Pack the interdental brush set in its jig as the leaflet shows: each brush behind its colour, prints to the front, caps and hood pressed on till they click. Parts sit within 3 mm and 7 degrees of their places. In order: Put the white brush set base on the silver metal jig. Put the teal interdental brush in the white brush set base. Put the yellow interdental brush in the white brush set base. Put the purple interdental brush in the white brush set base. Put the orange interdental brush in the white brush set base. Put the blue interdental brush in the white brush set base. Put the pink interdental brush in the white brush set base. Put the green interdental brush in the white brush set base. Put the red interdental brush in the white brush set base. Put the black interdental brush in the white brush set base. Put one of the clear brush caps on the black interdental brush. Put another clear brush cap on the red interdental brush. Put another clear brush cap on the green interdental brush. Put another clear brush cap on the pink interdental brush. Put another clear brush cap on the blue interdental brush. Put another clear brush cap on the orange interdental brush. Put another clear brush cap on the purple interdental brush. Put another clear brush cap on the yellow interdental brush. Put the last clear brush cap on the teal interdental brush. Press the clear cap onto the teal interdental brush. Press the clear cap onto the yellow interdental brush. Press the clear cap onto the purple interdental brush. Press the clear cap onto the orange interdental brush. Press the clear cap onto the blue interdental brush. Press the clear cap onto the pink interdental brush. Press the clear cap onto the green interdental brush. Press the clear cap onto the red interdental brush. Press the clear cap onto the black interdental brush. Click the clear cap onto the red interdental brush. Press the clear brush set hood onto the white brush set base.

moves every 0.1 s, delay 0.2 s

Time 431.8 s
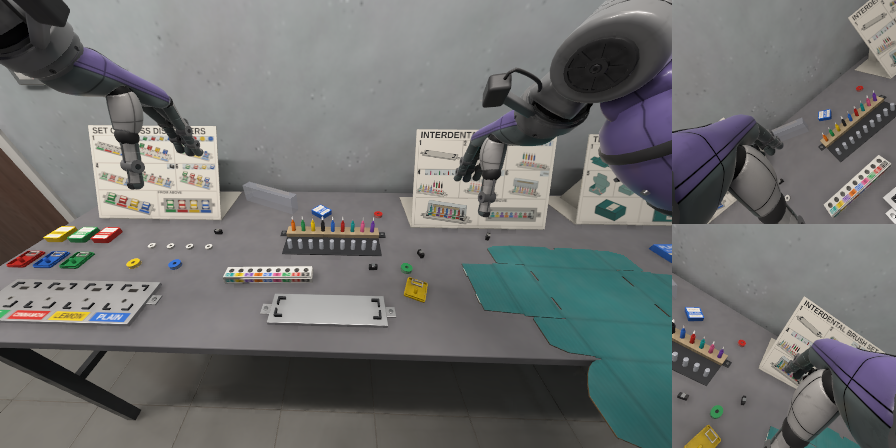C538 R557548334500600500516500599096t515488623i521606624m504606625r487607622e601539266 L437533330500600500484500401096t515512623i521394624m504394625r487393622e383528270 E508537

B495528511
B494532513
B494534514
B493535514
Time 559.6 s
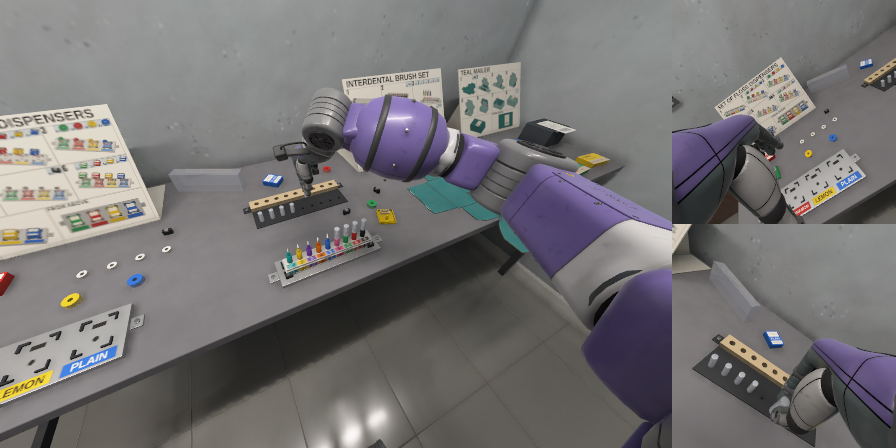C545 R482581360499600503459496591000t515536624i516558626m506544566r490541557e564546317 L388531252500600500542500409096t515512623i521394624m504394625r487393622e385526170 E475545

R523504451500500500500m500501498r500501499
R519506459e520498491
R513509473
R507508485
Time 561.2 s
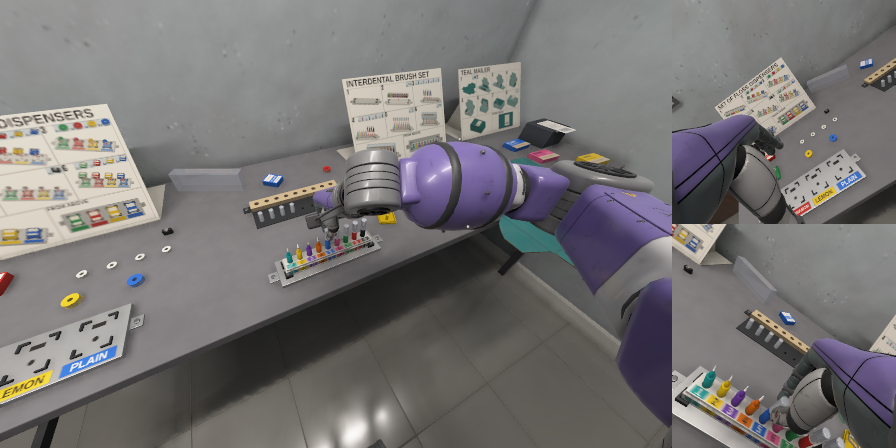C545 R495590333497600505459495591001t515536624i516558626m506545563r490543555e582549308 L388531252500600500542500409096t515512623i521394624m504394625r487393622e385526170 E475545

R500502500
hold
hold
Rt500504499i501495499
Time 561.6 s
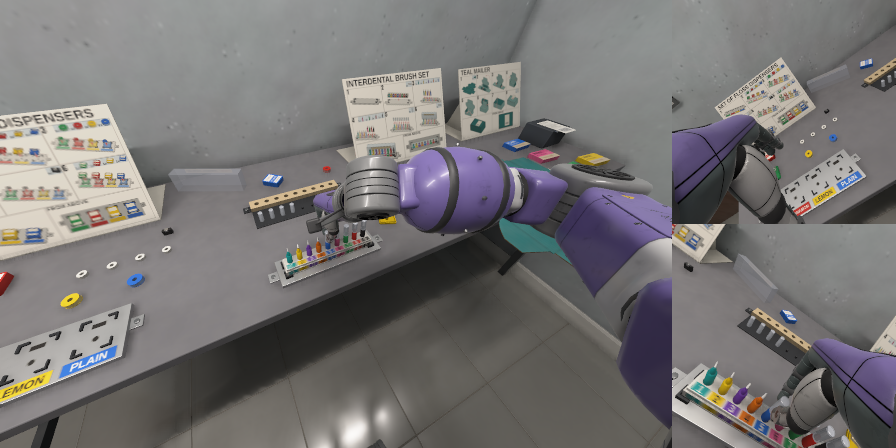C545 R495591333497600505459494591001t515536624i516558626m506545563r490543555e582550308 L388531252500600500542500409096t515512623i521394624m504394625r487393622e385526170 E475545

R500499500t500499500i500499500
R500498500i500501500
R500496500t500498500i500502500
R500489500i500503500
R498482502t500498500i499503500
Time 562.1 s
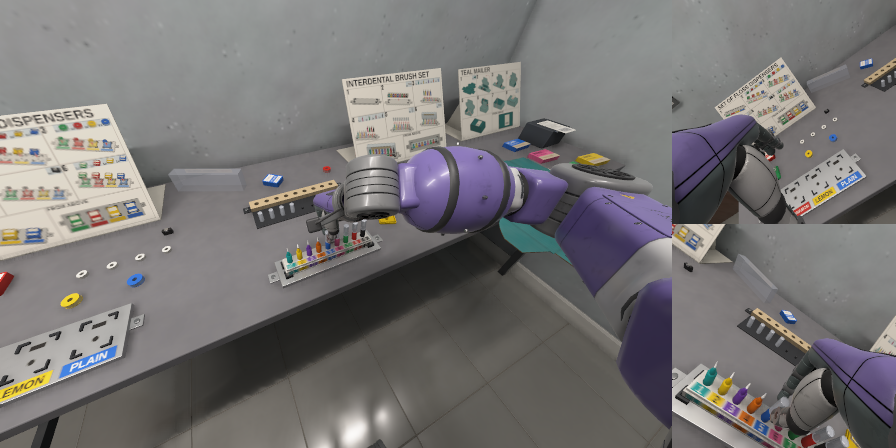C545 R495591333497600505459495591003t515534625i516559626m506545563r490543555e582550308 L388531252500600500542500409096t515512623i521394624m504394625r487393622e385526170 E475545

R491478513t500493500i499507500m500498503r500499504
R483479525m500499503r500499505
R475486537499500499500m500499508r500499505e472494514
R471494544m500501505r500499506e466495514
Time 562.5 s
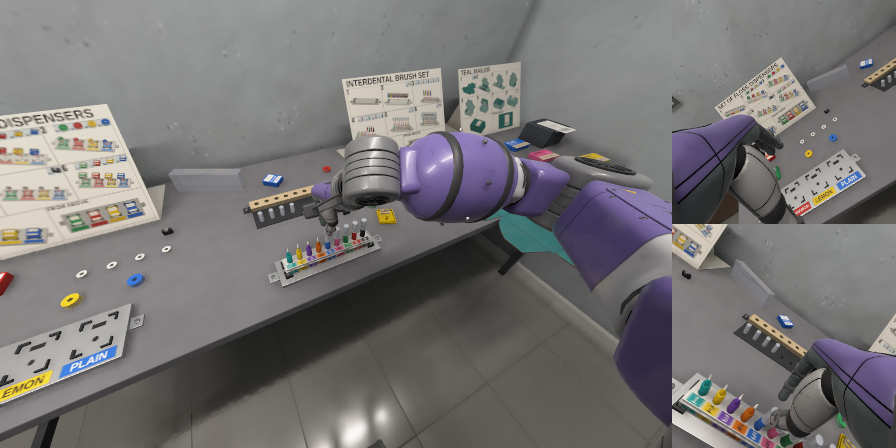C545 R493584335497600505459494591008t515532624i515563626m506545563r490543556e580548310 L388531252500600500542500409096t515512623i521394624m504394625r487393622e385526171 E475545

R469499546499500499500t500499500m500500503r500499505e463498513
R469502547499500499500m500500502r500499504e461500511
R470509546499500499500m500500502e459501509
R472517543499500499500e461503505
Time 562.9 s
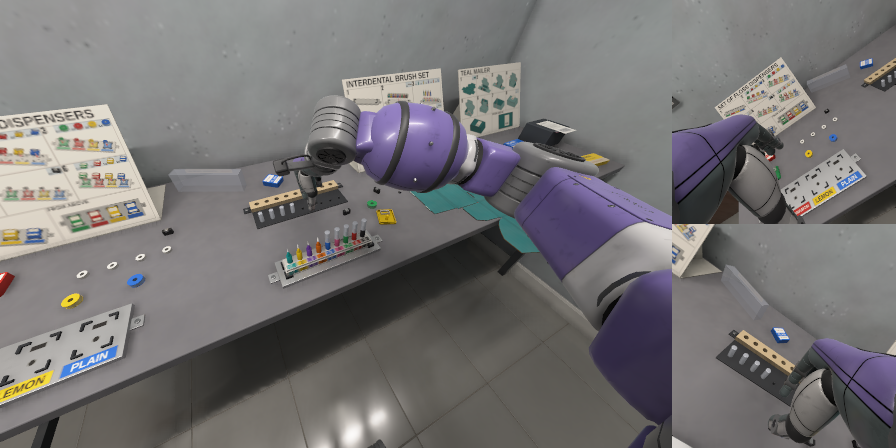C545 R482580353498600502459497591014t515527624i515568626m507544570r490541564e566546316 L388531252500600500542500409096t515512623i521394624m504394625r487393622e385526170 E475545

R476531536m500500502e465509502
R483541525500500500500m500500502
R491543514
R497535506m500500502
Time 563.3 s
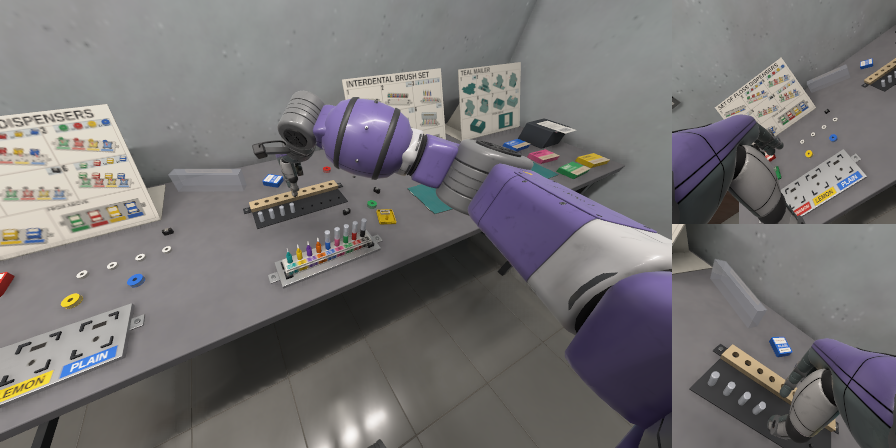C545 R470587370500600499459501591014t515527624i515568626m507544572r490540566e550547319 L388531252500600500542500409096t515512623i521394624m504394625r487393622e385526170 E475545

R500526502
R501517500
R500510499
hold
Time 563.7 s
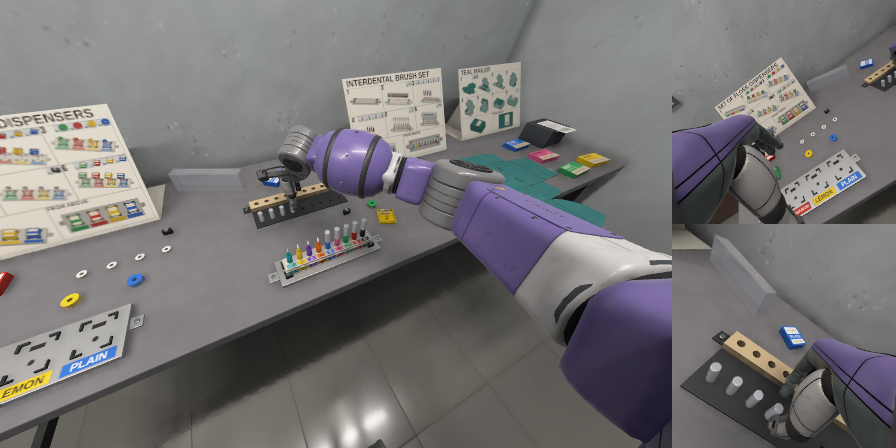C545 R468602374500600499459501591014t515527624i515568626m507544574r490540566e545554317 L388531252500600500542500409096t515512623i521394624m504394625r487393622e385526170 E475545

hold
hold
Rt500505500i501493500
hold
R500499500t500505500i501492499
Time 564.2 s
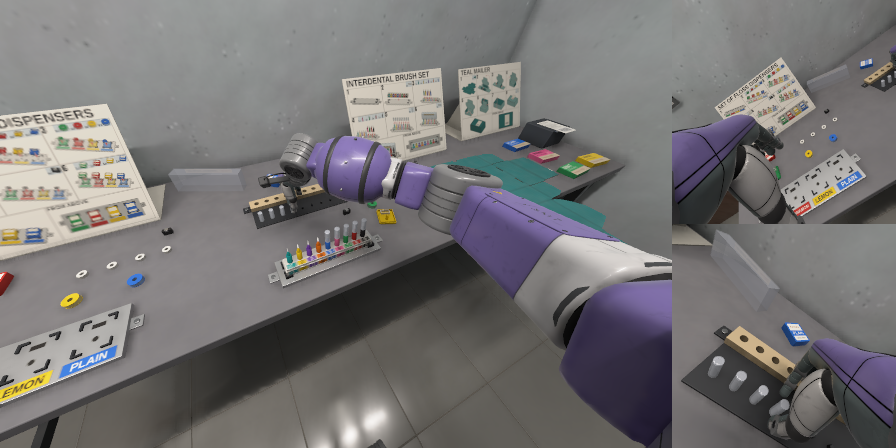C545 R468604374500600500459500591014t515527624i515568626m507544574r490540566e545555317 L388531252500600500542500409096t515512623i521394624m504394625r487393622e385526170 E475545

Rt500504500i500493500
Rt500504500i500494500
Rt500504500i501494500
Rt500502499
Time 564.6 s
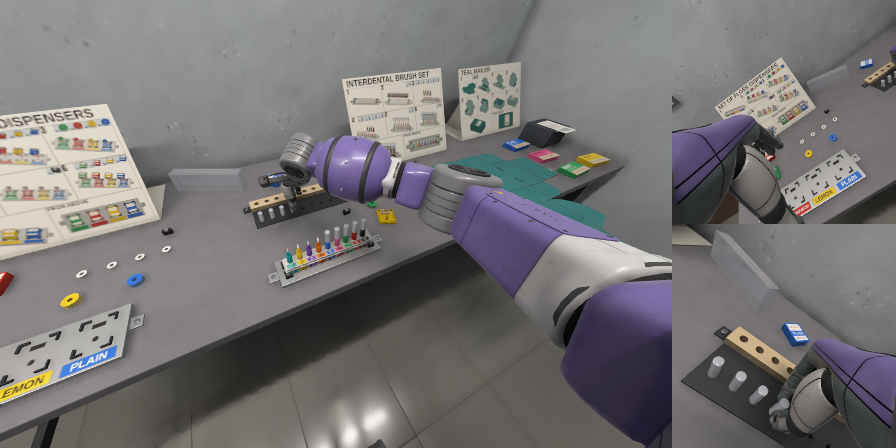C545 R468604374500600500459500591004t515533625i516558626m507544574r490540566e545555317 L388531252500600500542500409096t515512623i521394624m504394625r487393622e385526170 E475545

Rt500506498i501492497m500500498r500500499
Rt501509497i501490496m500500497r500500497
Rt501510497i501492496m500500497
R500497500t501511497i501491497m500500497r500500497
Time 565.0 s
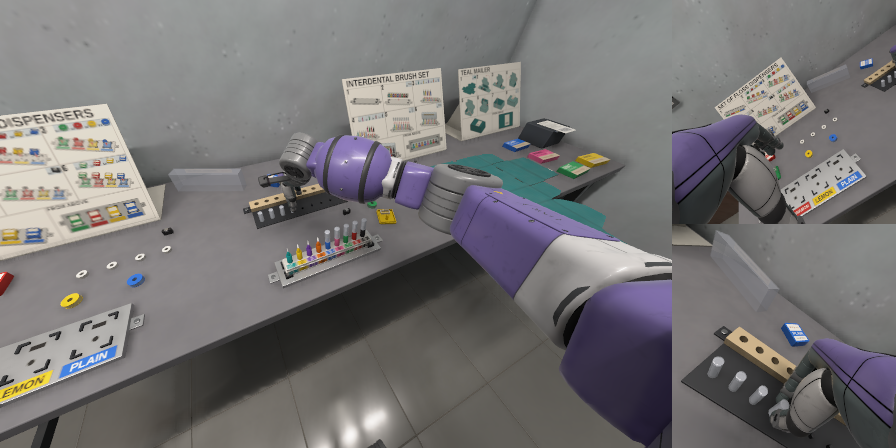C545 R468604374500600500459500591002t515533624i516555626m507544573r490540565e545555317 L388531252500600500542500409096t515512623i521394624m504394625r487393622e385526170 E475545

R500490500t501509498i501492498m500500497r500500497
R500478499t501506499i501494499m500500497
R502466496t500505499i501494498m500500497r500501498e505483505
R506460488e513481504
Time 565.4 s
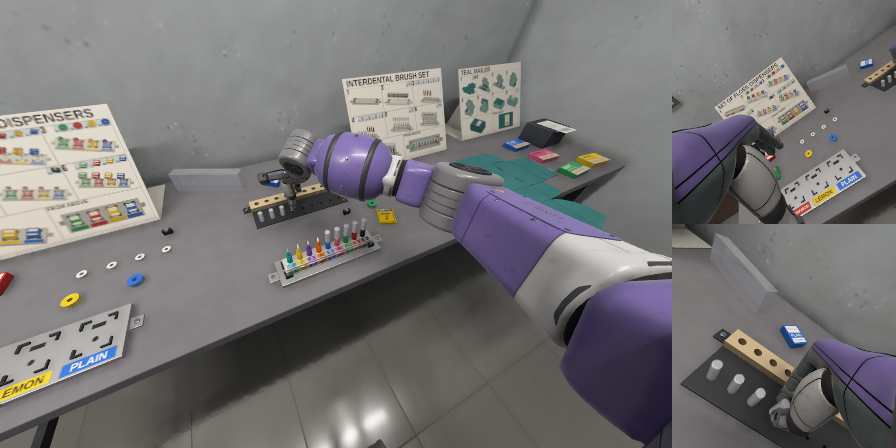C545 R468601374500600500459500591001t515534624i516556626m507544569r490540561e545554317 L388531252500600500542500409096t515512623i521394624m504394625r487393622e385526170 E475545

R512459476501500500500e521483503
R518466464502501501500
R523479455t501507498i501493498
R526490450501500500500t501508498i501492498
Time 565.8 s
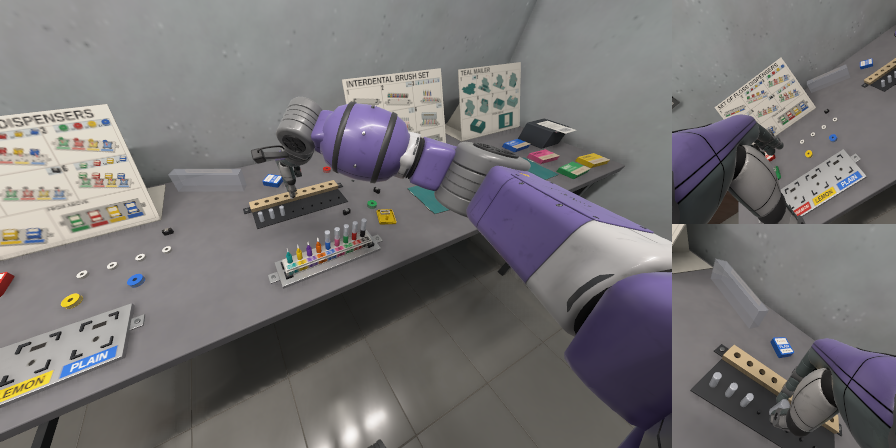C545 R471585367499600502459498591002t515533625i516556626m507544567r490541560e551547319 L388531252500600500542500409096t515512623i521394624m504394625r487393622e385526170 E475545

R526497448501500500500t501509497i501491497m500500499r500501499
R525501450501500501500t501509497m500501498r500501498e530502491
R525504451500500500500t501510497i502490496m500500497r500501498e527500491
R520506461m500500497r500501498e519501493
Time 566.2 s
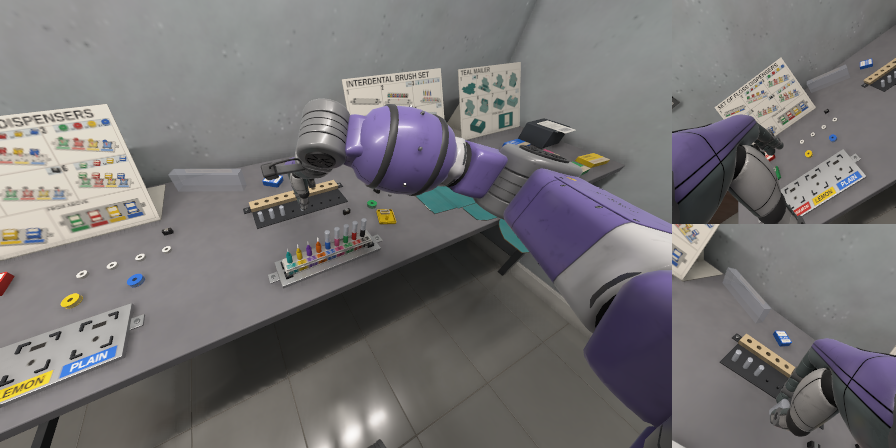C545 R481581346498600505459495591001t515534624i516556626m507544566r490542559e565547316 L388531252500600500542500409096t515512623i521394624m504394625r487393622e385526170 E475545

R513509474m500500498e511503495
R506509486
Rt501508498i501492498
Rt501505499i500495499m500500501r500499500
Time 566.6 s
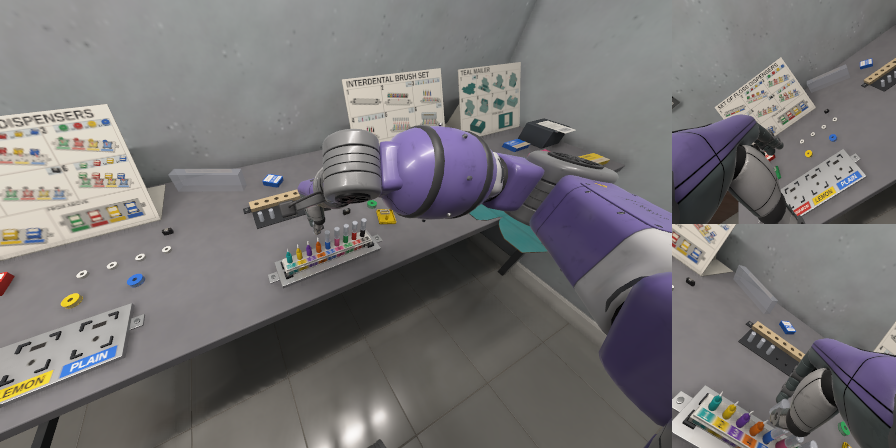C545 R488583331498600505459494591001t515534624i517555626m507544563r490543557e574548313 L388531252500600500542500409096t515512623i521394624m504394625r487393622e385526170 E475545

R500500500m500500502r500499502
Rm500500503
R500502500m500500503r500499503
R501506501
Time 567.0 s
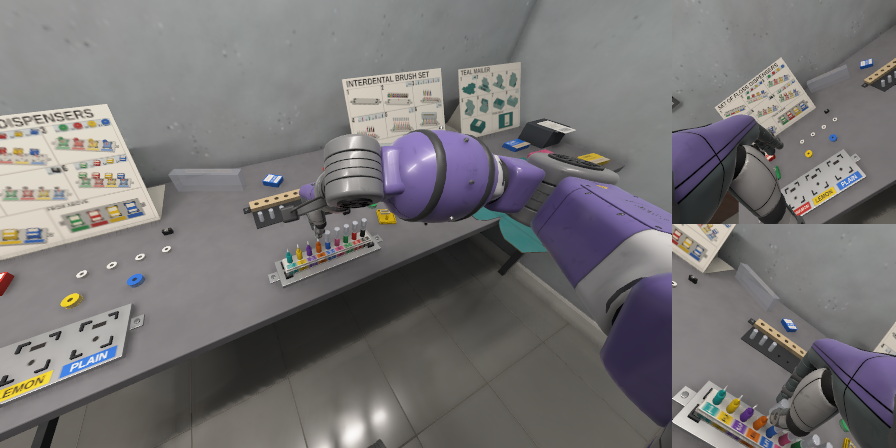C545 R489584331498600505459495591002t516534624i516556626m507544565r490542558e575549312 L388531252500600500542500409096t515512623i521394624m504394625r487393622e385526170 E475545

R501510501499500500500
R500512501
R500511500
R500510500
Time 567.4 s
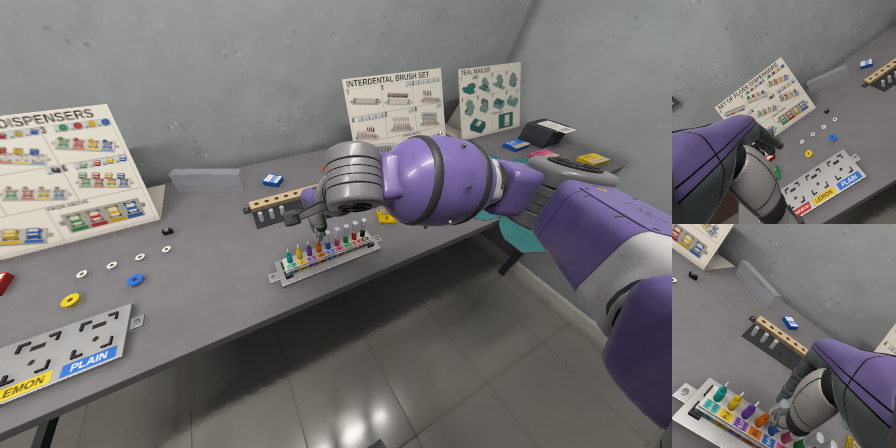C545 R489587331498600504459496591002t516534625i516556626m507544567r490541560e575550312 L388531252500600500542500409096t515512623i521394624m504394625r487393622e385526170 E475545

R500507500
R500505500
R500503500
hold
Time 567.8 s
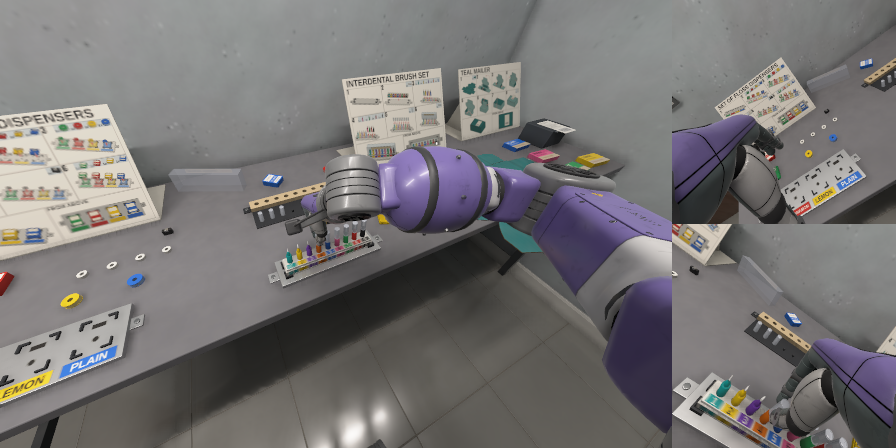C545 R489591331498600504459496591002t516534625i516556626m507544567r490541560e576551311 L388531252500600500542500409096t515512623i521394624m504394625r487393622e385526170 E475545

hold
R500500500t500503499i500497499
R500499500t500499500i500499500
Ri500501500
R500497500t500498500i500502500
R500489500t500498500i500503500
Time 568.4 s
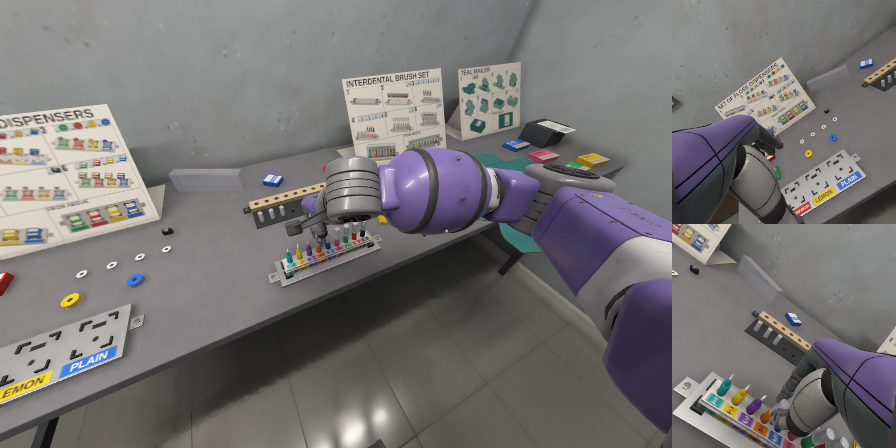C545 R489591331498600504459496591003t515532625i516557627m507544567r490541560e576552311 L388531252500600500542500409096t515512623i521394624m504394625r487393622e385526170 E475545

R498481502t500497500
R491478512t500493500i499510499m500500502r500499502
R482479525m500498504r500499504e480488510
R474485536t500497500i499507499m499499505r500499505
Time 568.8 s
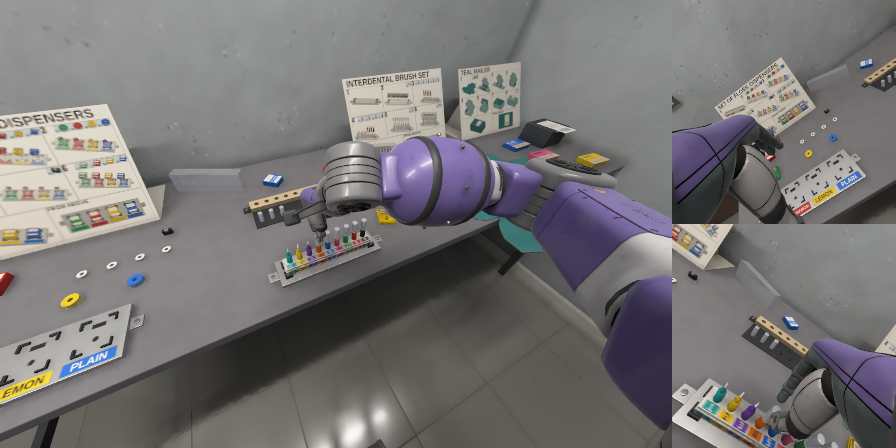C545 R488585332498600504459496591008t515530625i516559626m507545567r490541560e575550312 L388531252500600500542500409096t515512623i521394624m504394625r487393622e385526170 E475545

R470493542499500499500
R468499545t500501500m500500502
R467502545499500500500m500500502r500500501
R468509544499500500500e462497506
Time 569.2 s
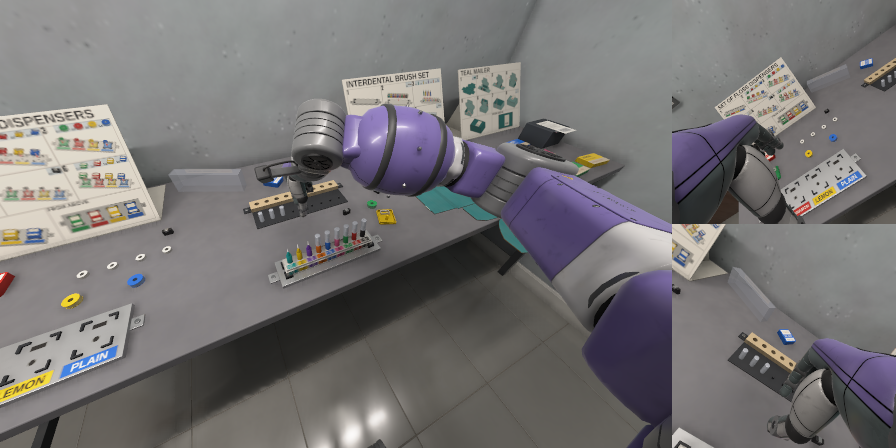C545 R477580348499600502459498591015t515525625i515568625m506543572r490540565e564547316 L388531252500600500542500409096t515512623i521394624m504394625r487393622e385526170 E475545

R471517541i500499500
R476530534500500500500
R482541525
R490542514
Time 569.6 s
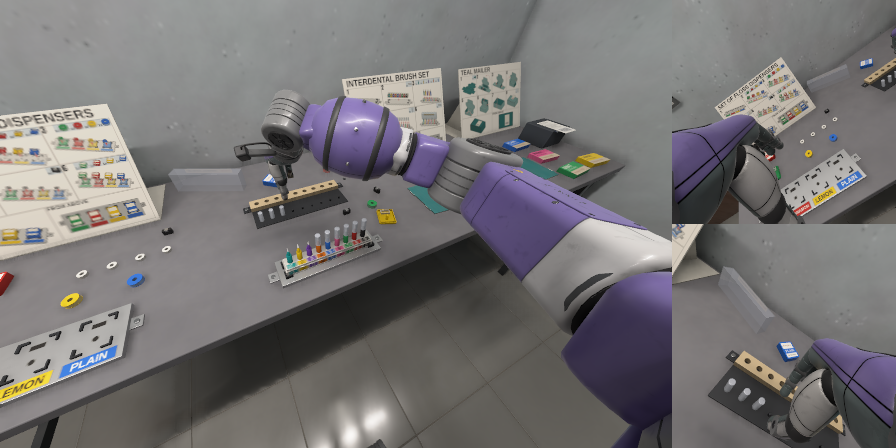C545 R465585366500600500459500591015t515526625i515568625m506543574r490540566e548546319 L388531252500600500542500409096t515512623i521394624m504394625r487393622e385526170 E475545

R497536506
R500526502
R500518500
R500510499
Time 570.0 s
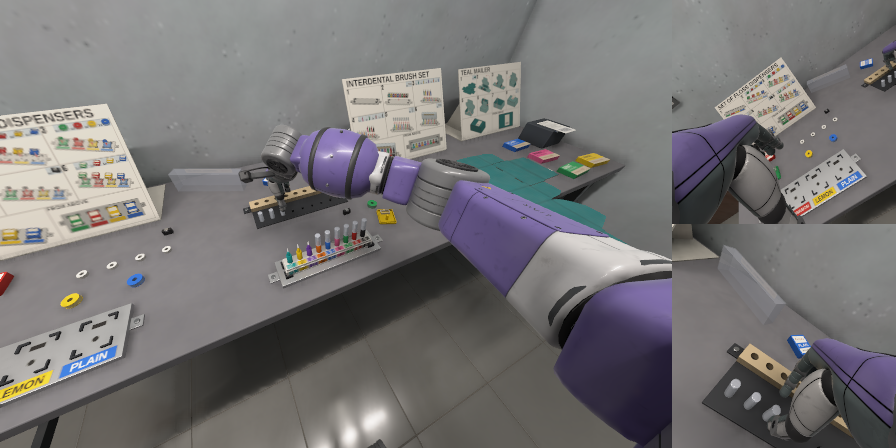C545 R461601371500600500459500591015t515526625i515567625m506543574r490540566e540553317 L388531252500600500542500409096t515512623i521394624m504394625r487393622e385526170 E475545

hold
hold
hold
Rt500506500i500495500
hold
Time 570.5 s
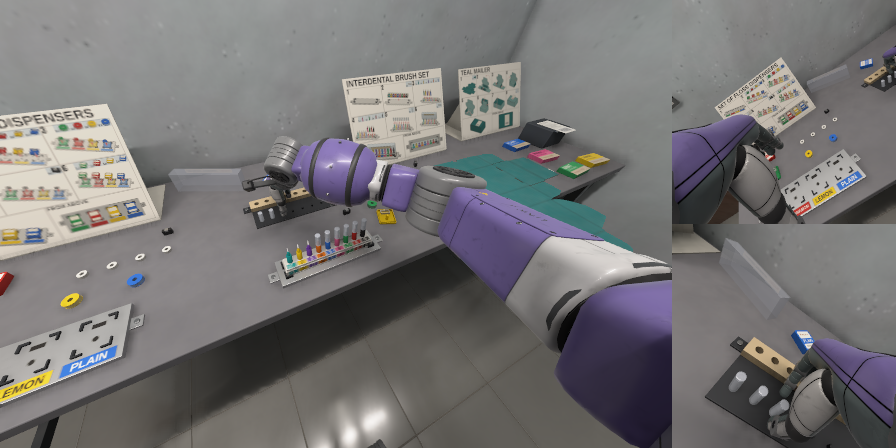C545 R461604371500600500459500591015t515526625i515567625m506543574r490540566e540555317 L388531252500600500542500409096t515512623i521394624m504394625r487393622e385526170 E475545

Rt500506500i501495500
Rt500505500i501495500
Rt500505500i501495500
Rt500505500i500495500
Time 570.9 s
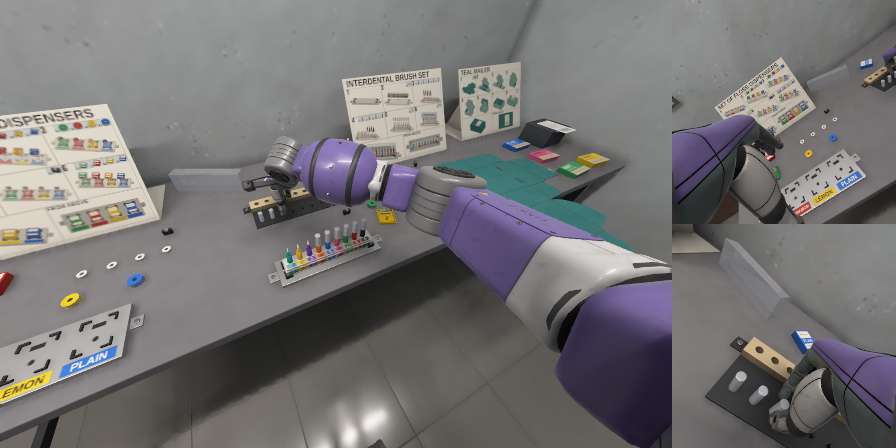C545 R461604371500600500459500591006t515532625i516562625m506543574r490540566e540555317 L388531252500600500542500409096t515512623i521394624m504394625r487393622e385526170 E475545

Rt500500499i500495500
Rt500503499i500498499
Rt500508497i501494497m500500499r500500499
Rt500512497i501492497m500500497r500500497
